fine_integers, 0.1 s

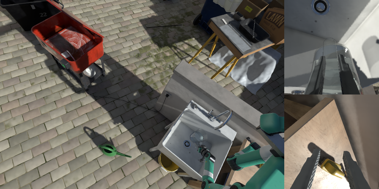R -100 -423 477, -37 -56 -74, -21 -73 65, 44. L 200 -75 337, 40 -35 -84, 66 75 0, 22. Base. Camera 438 618 1730, 29 -34 -90, -55 -83 13
-9999,-42254,47726,24060,-4321,-3657,4358,20014,-7498,33711,9172,24338,-2668,2193,0,0,0

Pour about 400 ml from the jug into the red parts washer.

-9974,-42271,47729,24060,-4323,-3654,4358,20189,-7596,33909,9117,24201,-2730,41,4,-6,0
